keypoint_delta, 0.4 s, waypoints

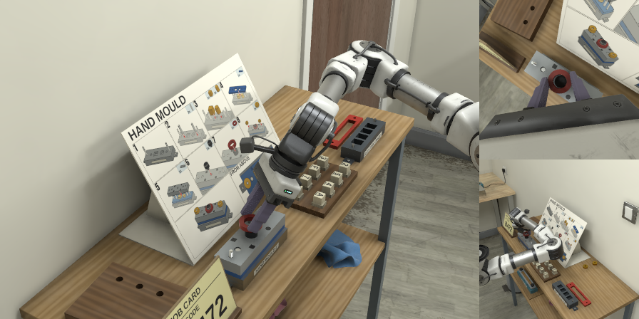R 18 792 1001, -49 86 -13, -24 1 97, 42. Camera 894, 0 55 84, 100 1 0

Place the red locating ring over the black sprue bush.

R500507499499501512504500492
